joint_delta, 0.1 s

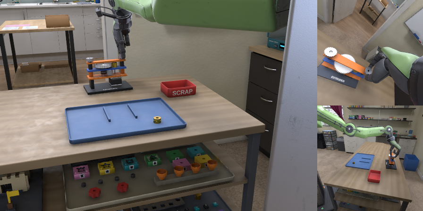R joints 52 28 41 -70 22, 642 -501 990, -16 0 -99, 72 -68 -12, 10, tips 15 29 125, 16 64 125, 6 44 67, -10 40 59. Torso joints 810. Base. Camera -136 445 1245, 51 -78 -36, -84 -54 -1

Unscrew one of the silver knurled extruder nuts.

R467490555520270490t502514496i502488497m500500498r500501498 B500500500
